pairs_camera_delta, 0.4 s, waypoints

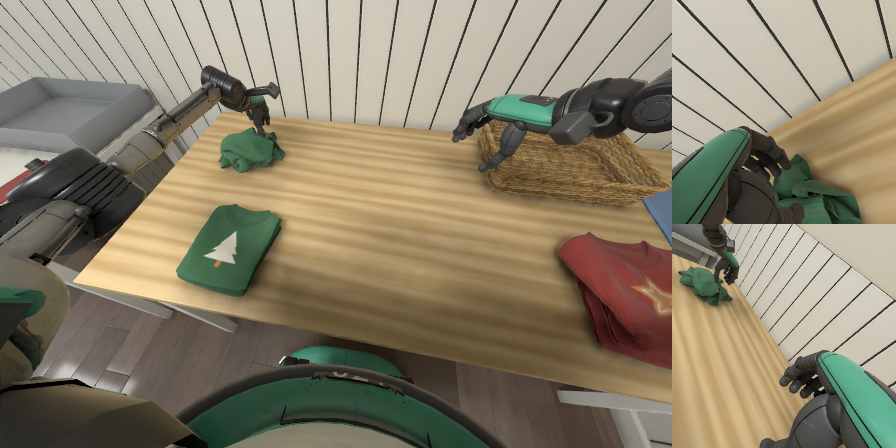R 263 -143 433, -11 36 93, -45 -85 28, 61, tips 15 9 124, 21 85 125, 4 85 125, -13 86 121, -27 87 110. L -225 -303 701, 2 45 89, 0 89 -45, 38, tips 15 -20 124, 21 -73 125, 4 -73 125, -13 -74 122, -27 -76 109. Base. Head 9 49. Camera 498, -2 -57 -82

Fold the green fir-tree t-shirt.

R: position x=+0 y=+0 z=+0 grip=+1 thumb thumb_x=+0 thumb_y=+1 thumb_z=+0 index index_x=+0 index_y=+0 index_z=+0 middle middle_x=+0 middle_y=+0 middle_z=+0 ring ring_x=+0 ring_y=+0 ring_z=+0 little little_x=+0 little_y=+0 little_z=+0 | L: position x=-1 y=+7 z=+17 rotation rx=+0.0 ry=-0.3 rz=+0.2 grip=-1 thumb thumb_x=+0 thumb_y=+1 thumb_z=+0 index index_x=+1 index_y=+0 index_z=+0 middle middle_x=+0 middle_y=+0 middle_z=+0 ring ring_x=+0 ring_y=-1 ring_z=+0 little little_x=+0 little_y=+0 little_z=+0 | base forward=+0 left=+0 turn_left=+0.0 | head pan=+0.1 tilt=+0.0
